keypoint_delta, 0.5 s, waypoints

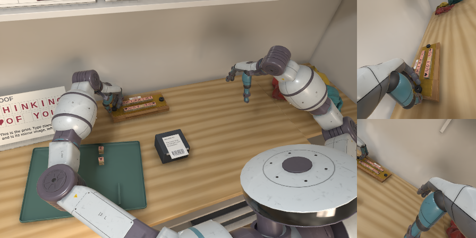R 355 772 949, 0 100 0, -39 0 92, 119, tips 21 -14 152, 30 130 154, 6 130 155. L -197 970 966, 0 100 0, -52 0 -85, 25, tips 22 -37 152, 35 -83 155, 9 -81 155. Base. Camera 1018, 9 72 69, 99 -12 0

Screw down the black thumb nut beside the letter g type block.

R500500500500501501500501501i500500500m500500500 L503501498532500495466499515t500502500i500501500m500499500 B500500500
